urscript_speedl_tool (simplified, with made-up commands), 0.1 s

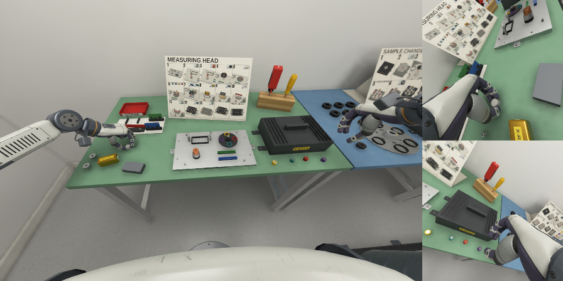R 426 319 302, 0 100 0, 13 0 99, 26, tips 15 26 124, 23 67 125, 6 67 125, -10 40 66, -21 39 60. L -376 493 397, 0 100 0, -74 0 -67, 15, tips 15 -30 124, 24 -59 125, 6 -61 126, -10 -41 66, -22 -39 60. Base. Head -5 49. Camera 510, 0 76 66, 100 0 0

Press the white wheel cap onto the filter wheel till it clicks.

right: speedl(in_tool([0.000, 0.000, 0.000, 0.00, 0.00, 0.00]), a=5)
right: rq_move(187)
right: set_thumb([0.000, 0.000, 0.000])
right: set_index([0.000, 0.000, 0.000])
right: set_middle([0.000, 0.000, 0.000])
right: set_ring([0.000, 0.000, 0.000])
right: set_little([0.000, 0.000, 0.000])
left: speedl(in_tool([0.000, 0.000, 0.000, 0.00, 0.00, 0.00]), a=5)
left: rq_move(221)
left: set_thumb([-0.001, -0.020, -0.002])
left: set_index([-0.004, -0.011, -0.003])
left: set_middle([0.000, 0.017, -0.009])
left: set_ring([0.000, 0.001, -0.010])
left: set_little([0.000, 0.000, 0.000])
set_base([0.000, 0.000, 0.00])
set_head([0.00, 0.00])
